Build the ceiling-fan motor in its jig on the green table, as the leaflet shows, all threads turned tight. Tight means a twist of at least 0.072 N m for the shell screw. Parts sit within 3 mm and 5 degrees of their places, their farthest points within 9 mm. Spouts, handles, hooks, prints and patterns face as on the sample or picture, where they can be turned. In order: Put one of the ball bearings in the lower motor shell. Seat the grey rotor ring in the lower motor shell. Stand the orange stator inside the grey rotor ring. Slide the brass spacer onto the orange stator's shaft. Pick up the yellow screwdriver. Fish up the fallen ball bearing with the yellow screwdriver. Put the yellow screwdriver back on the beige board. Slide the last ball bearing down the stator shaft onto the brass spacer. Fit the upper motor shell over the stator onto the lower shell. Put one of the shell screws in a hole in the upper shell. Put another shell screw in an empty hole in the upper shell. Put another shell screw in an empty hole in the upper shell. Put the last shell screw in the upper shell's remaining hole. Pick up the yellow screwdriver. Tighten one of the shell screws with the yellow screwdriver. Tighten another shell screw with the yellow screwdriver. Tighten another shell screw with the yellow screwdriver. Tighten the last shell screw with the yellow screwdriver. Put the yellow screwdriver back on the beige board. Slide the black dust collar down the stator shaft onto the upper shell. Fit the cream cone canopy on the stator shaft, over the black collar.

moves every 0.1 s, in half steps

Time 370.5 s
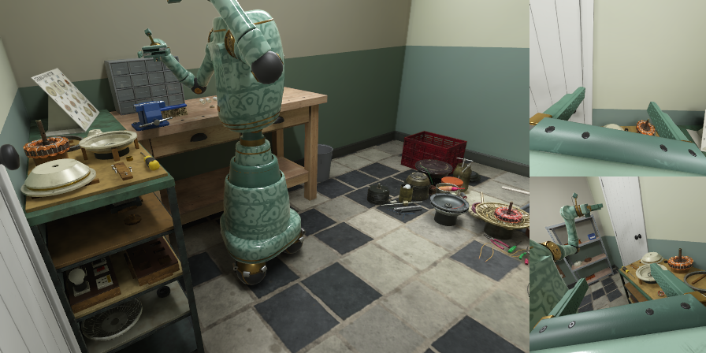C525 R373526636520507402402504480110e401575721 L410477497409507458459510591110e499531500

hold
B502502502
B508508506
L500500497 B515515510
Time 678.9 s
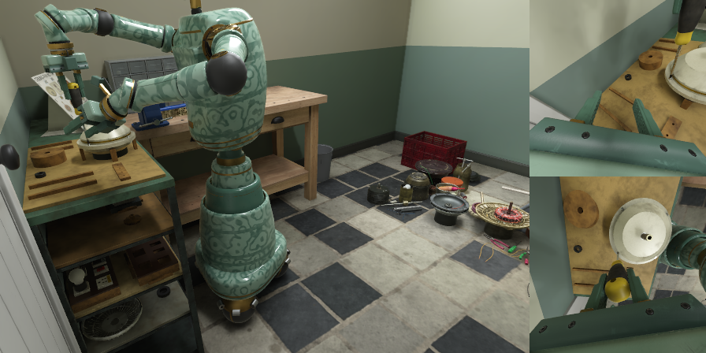C525 R346550513501600501562499579033e346492586 L363568473413548512534541584056e476527440

R500508503503622500500
R500508503502620499500
R500508503502618499500
R500508503502620499500e506490498
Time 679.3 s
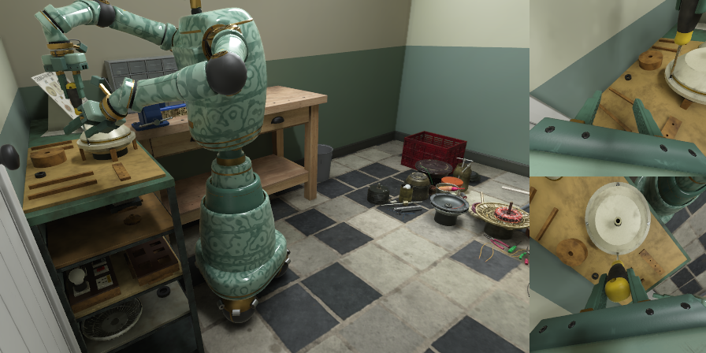C525 R346550514501600500600499491033e349485585 L363568474413548512534541584056e476527440

R500508503502620499500e497504500
R500508503502620499500e496508498
R500508503502620499500e499504498
R500506503502612499500e502498499
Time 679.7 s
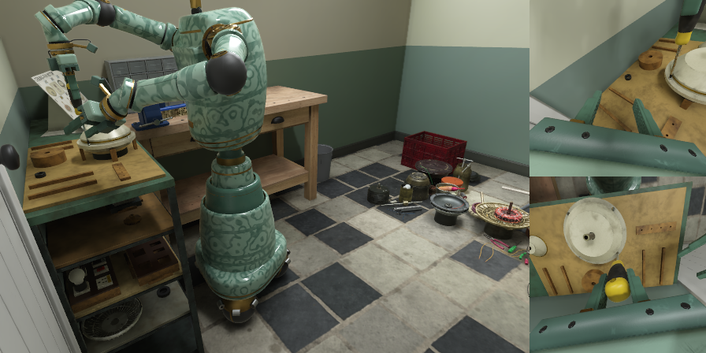C525 R346550514501600500564500424033e349485586 L363568474413548512534541584056e476527440

R500498503502570499500 L500498500
R500490503502518499500
R501488502502458499500
R501492502502410499500
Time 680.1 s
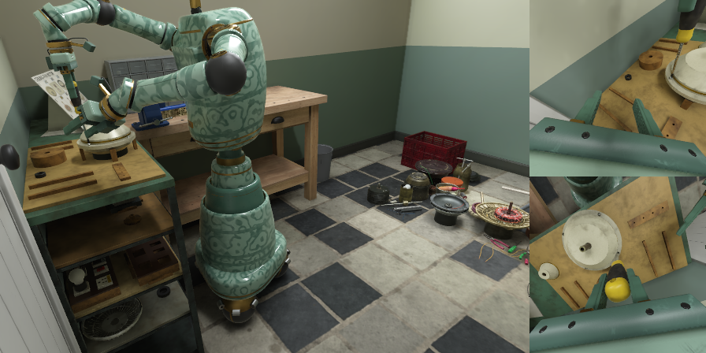C525 R346549514502600501542500409033e349485586 L362568473413548512534541584056e476526440

R501498502500390500500
R500500500500386500500
R500498500500384500500
R501498502499384498500
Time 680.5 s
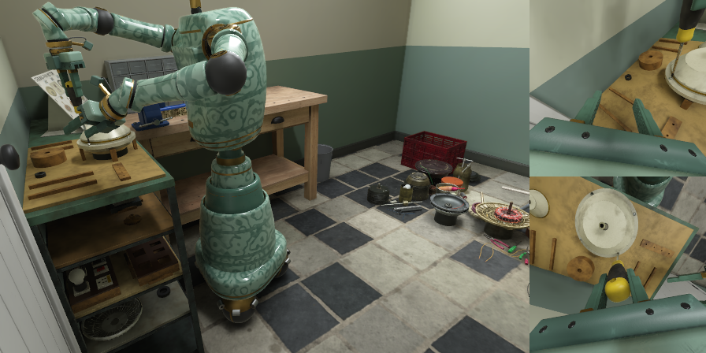C525 R346548514501600502596499472033e345493586 L362568473413548512534541584056e476526440

R501500502499386498500
R501500502500384500500
R503500500500386500500
R503500500500384500500
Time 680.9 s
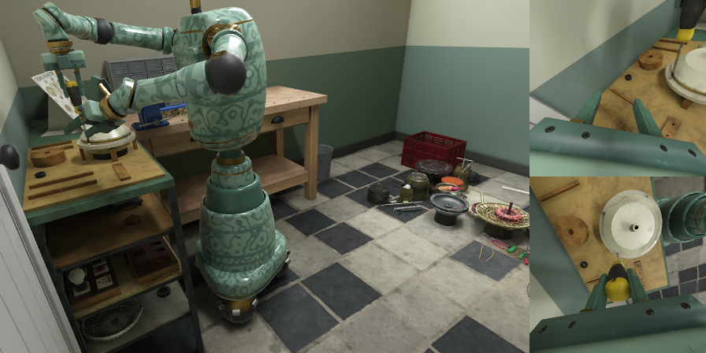C525 R346548514501600502583498556033e343502585 L362568473413548512534541584056e476526440

R500498500500384500500
R501498502500384500500
R503500500500384500500e499528496
R503500500500384500500
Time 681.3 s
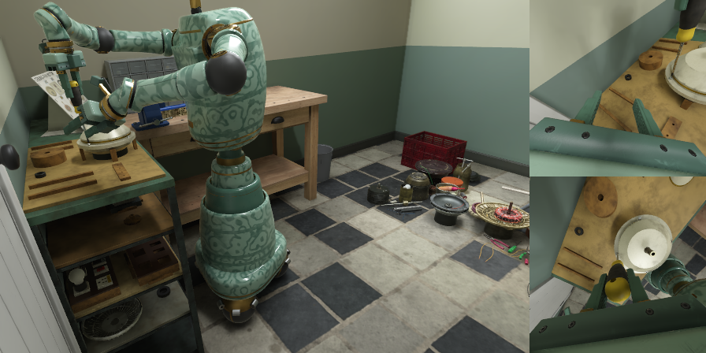C525 R346548514500600501510499599033e343509584 L362568473413548512534541584056e476527440

R500498500500384500500
R500498500500384500500
R501500502500386500500e502520496
R501498502499386498500e500508500
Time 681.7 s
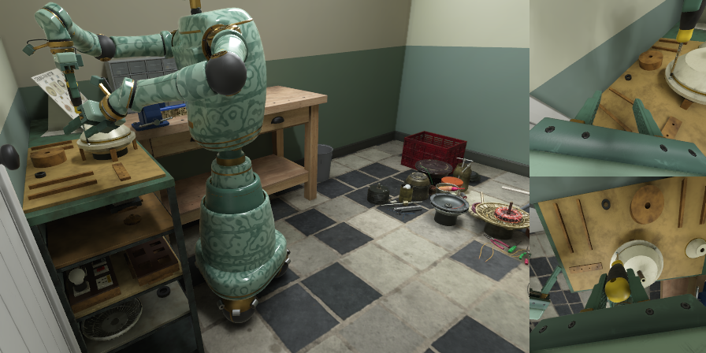C525 R346548513499600500430499572033e343515583 L362568473413548512534541584056e476527440

R501498502499384498500e498502501
R501498502500384500500e500504500
R500500500500384500500e500502500
R502502499500392500500
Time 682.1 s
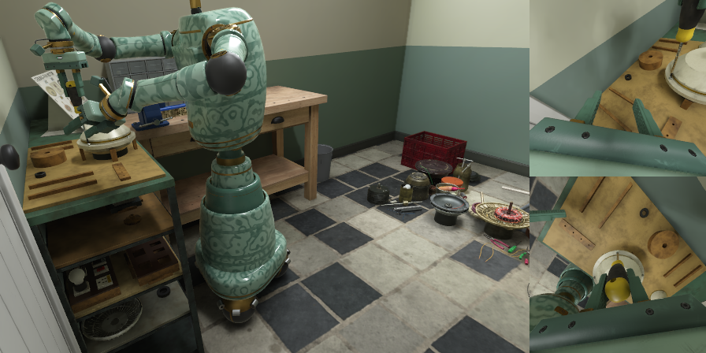C525 R346548514500600500400500504033e343516583 L362568473413548512534541584056e476527440

R501508502500434500500
R501514502500476500500
R501510502
hold
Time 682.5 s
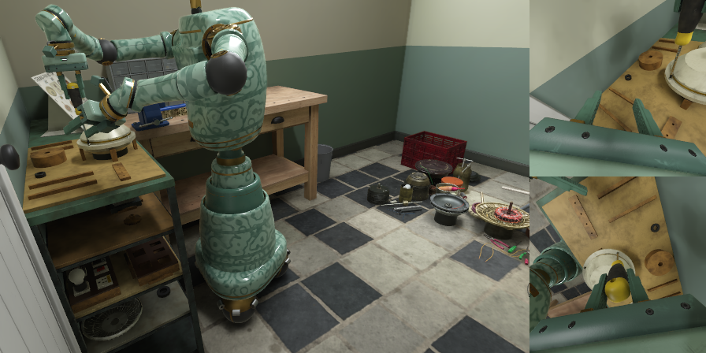C525 R346549514500600499407500463033e344519582 L363568473413548512534541584056e476526440

hold
hold
R498508501500550500500
R498508501499600498500
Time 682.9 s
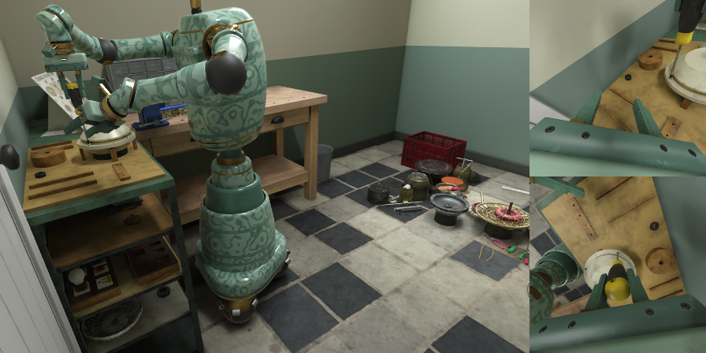C525 R346549514500600499403500476033e343518583 L363568474413548512534541584056e476527440

R498508501500618500500
R499508498501618502500
R499508498501620502500
R498508501501622502500
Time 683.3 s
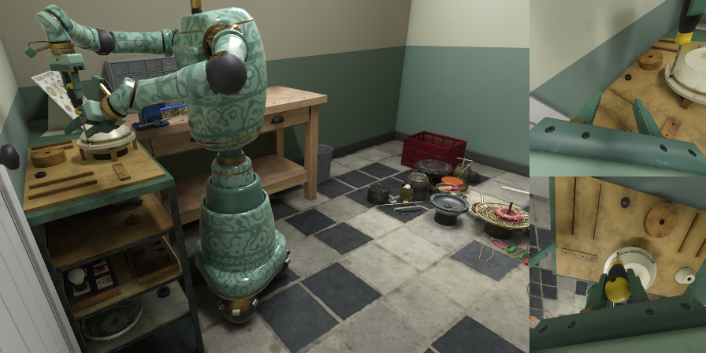C525 R346549514500600500413500550033e342509585 L363568474413548512534541584056e476527440

R498508501500622500500
R498508501501620502500
R498508501501620502500
R498508501501622502500
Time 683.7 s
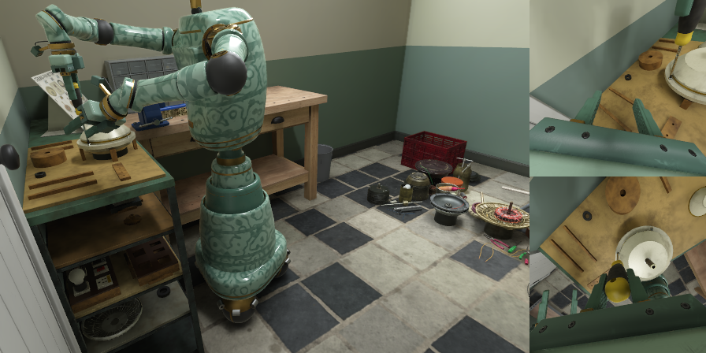C525 R346550514500600500495500600033e343500586 L363568473413548512534541584056e476527440

R498508501503620500500
R498508501503620500500
R500508503503620500500
R500508503503620500500
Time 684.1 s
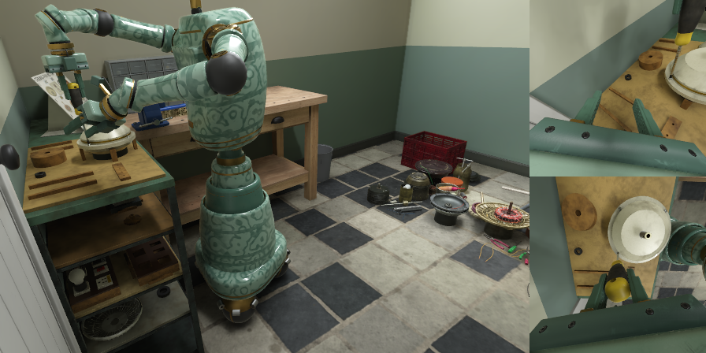C525 R346550513500600500574499567033e345493586 L363568473413548512534541584056e476527440

R500508503503620500500e520460493
R500508503503620500500e521464490
R500508503503620500500e513480494
R500508503503620497500e505496493
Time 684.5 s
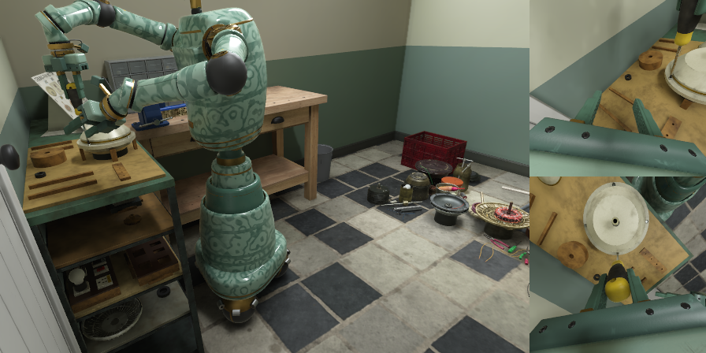C525 R346550513500600501599500485033e349485585 L363568473413548512534541584056e476527440

R498508504503620497500e500502497
R500508503502620499500e500500500
R501508504502620499500e499502498
R500506503502612499500e500500500
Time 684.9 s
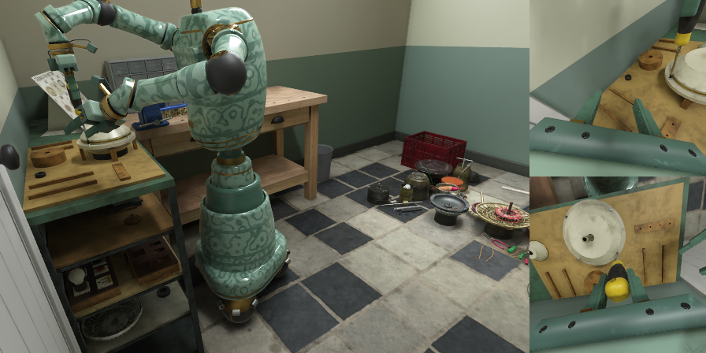C525 R346550514501600500551500414033e349485586 L363568474413548512534541584056e476527440

R500498503502572499500
R501490502502520499500e496508501
R501488502502458499500e486528505
R500494503502410499500
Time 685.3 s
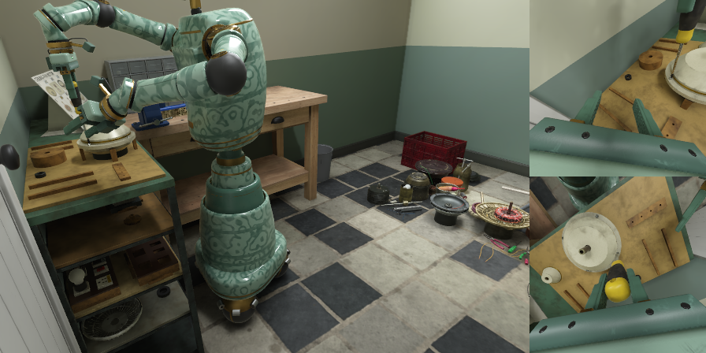C525 R346549514502600501536500407033e348487586 L363568473413548512534541584056e476527440

R501498502500390500500
R501500502500386500500
R500498500500384500500
R500498500500384500500
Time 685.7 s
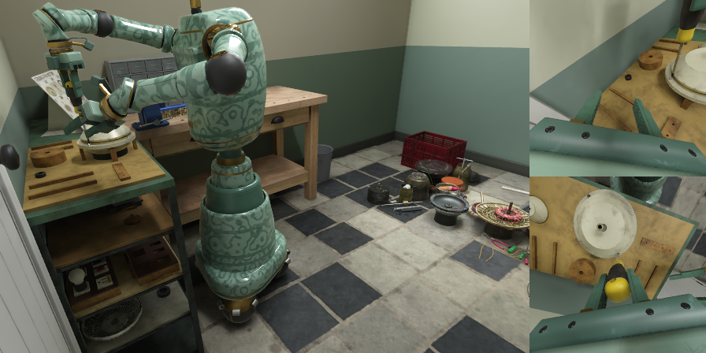C525 R346549514501600502590499456033e345495586 L362568473413548512534541584056e476526440

R501500502500384500500
R501500502500384500500
R501500502500384500500
R503500500500384500500
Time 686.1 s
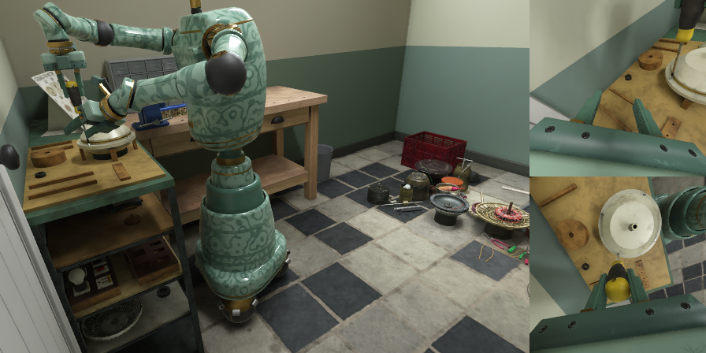C525 R346548514500600502586499551033e343503585 L362568473413548512534541584056e476526440

R503498500502384499500
R501498502500384500500
R500500500500386500500
R500500500500386500500
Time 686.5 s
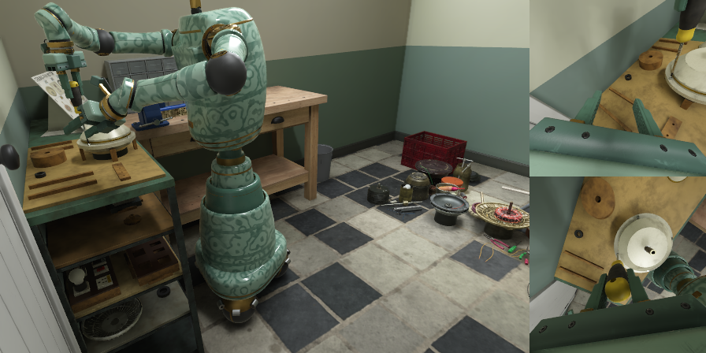C525 R346548514499600501516499599033e343511584 L362568473413548512534541584056e476526440

R503498500500384500500
R503498500500386500500e502518496
R501498502500384500500e498502501
R500498500499384498500e498502501
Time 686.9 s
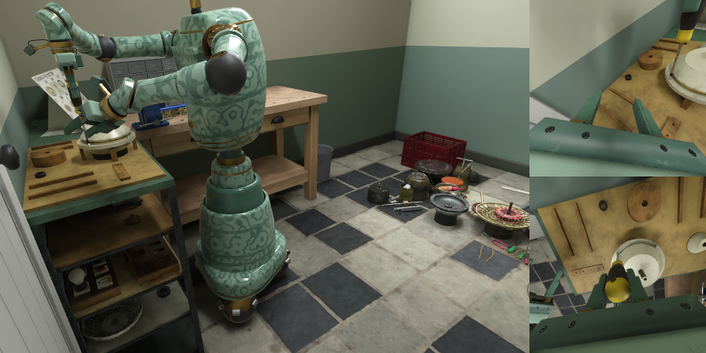C525 R346548514499600500435499576033e343516583 L362568473413548512534541584056e476527440

R500498500499384498500e498502501
R501498502500384500500e500502500
R501500502500384500500e500502500
R503502500500394500500e500504500
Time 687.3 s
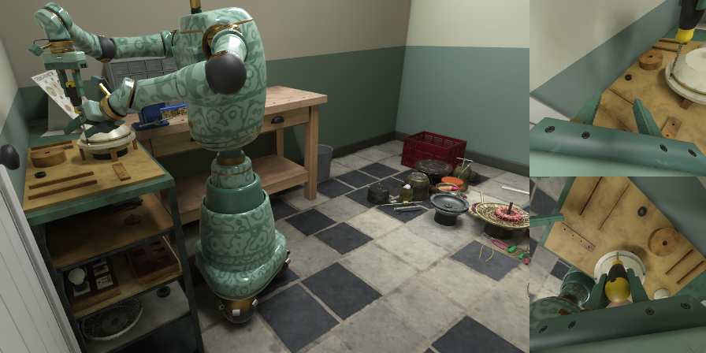C525 R346548514500600499400500498033e343516583 L362568473413548512534541584056e476526440

R500510500500434500500e498506501
R500514500500476500500e498506504
R500510500e498504504
hold
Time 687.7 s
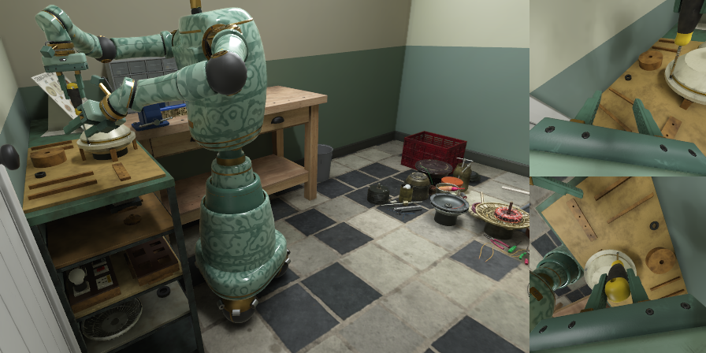C525 R346550514501600499405500469033e343517583 L363568474413548512534542584056e476527440

hold
hold
R500508500500550500500
R501508502500600500500
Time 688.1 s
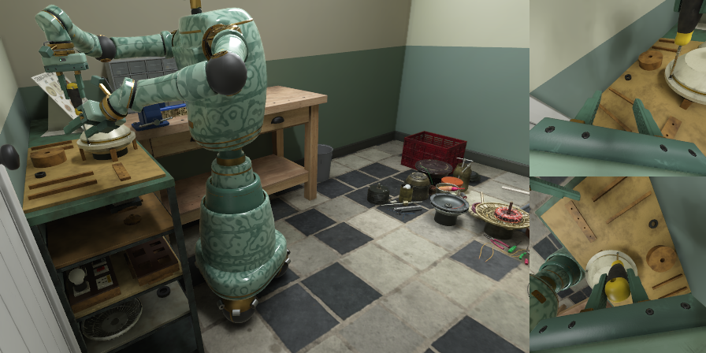C525 R346550513500600499402500482032e343515583 L363568474413548512534541584056e476527440

R500508500500618500500
R500508500500620500500
R500508500501620502500
R498508501501618502500
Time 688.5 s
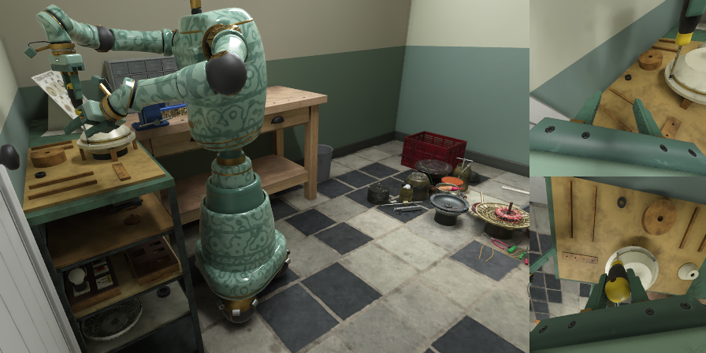C525 R346550514500600499417500556032e342506585 L363568474413548512534541584056e476527440

R498508501500620500500
R498508501501620502500
R498508501501620502500
R498508501503620500500
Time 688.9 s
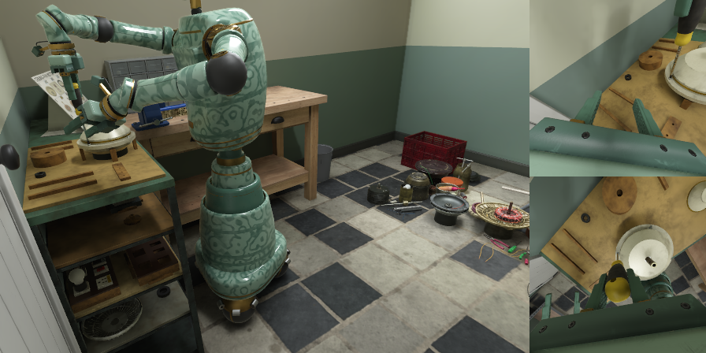C525 R346550513500600500501500600032e344498586 L363568473413548512534541584056e476527440

R498508501503622500500
R498508501503620500500
R498508501503620500500
R500508503503620500500e519462494
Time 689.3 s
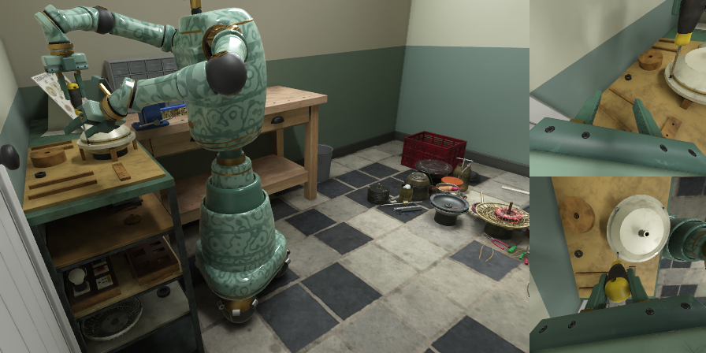C525 R346550513501600501578499563032e347491585 L363568473413548512534541584056e476527440

R500508503503620500500
R500508503503620500500e512482495
R500508503503620500500e503498497
R500508503503620500500e500502500
